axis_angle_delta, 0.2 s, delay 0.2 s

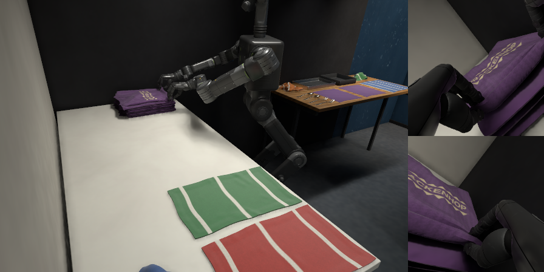R 557 -384 889, 54 11 -84, 82 17 55, 2, tips 19 31 124, 22 49 125, 2 47 126, -12 47 122, -28 49 109. L 479 -206 889, 55 2 -84, -84 -2 -55, 4, tips 10 -30 124, 22 -49 125, 3 -50 127, -12 -48 122, -27 -49 110. Base. Camera 392 1455 1442, -7 -89 -45, -100 7 2

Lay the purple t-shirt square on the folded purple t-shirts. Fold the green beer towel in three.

right position: -0.1 -0.2 0.0; rotation: -0.62 0.47 -0.63 0.2; gripper: 0.0; thumb: -0.1 1.9 -0.7; index: -0.1 -0.4 -0.3; middle: 0.1 0.2 -0.2; ring: -0.1 1.1 0.2; little: -0.2 0.9 0.1
left position: -0.2 -0.1 -0.1; rotation: -0.29 0.93 -0.22 0.1; gripper: 0.0; thumb: 0.7 -2.0 -0.7; index: -0.1 0.5 -0.3; middle: 0.1 -0.1 -0.3; ring: -0.1 -0.8 0.0; little: -0.2 -0.8 0.1
base: 0.0 0.0 0.0
